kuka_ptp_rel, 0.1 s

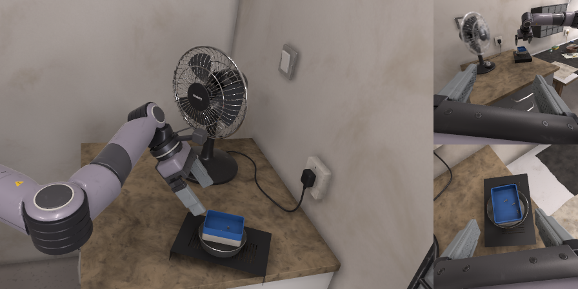R joints 40 92 -33 106 -127 92 82, 390 -618 158, 22 -61 -76, -94 -34 1, 94. L joints 31 28 -20 143 -107 58 -19, 332 25 270, 28 -96 -7, -92 -25 -31, 94. Torso joints 390. Camera -234 -912 692, 79 35 -50, 47 -87 13

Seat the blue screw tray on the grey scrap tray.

R: PTP_REL {A1 0.38, A2 -0.07, A3 0.58, A4 1.27, A5 0.32, A6 1.51, A7 0.52}
